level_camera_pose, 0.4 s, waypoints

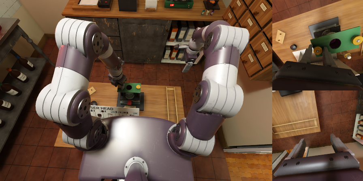R 312 620 501, 0 100 0, 5 0 100, 83. L -107 674 375, 0 100 0, 87 0 -49, 36. Base. Head 3 63. Camera 932, 0 89 45, 100 0 0
R578655375500600500505500600083 L473669344500600500587500451036 B500500500 E500500

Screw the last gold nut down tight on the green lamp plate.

R578655375500600500504500600083 L473669344500600501519501402000
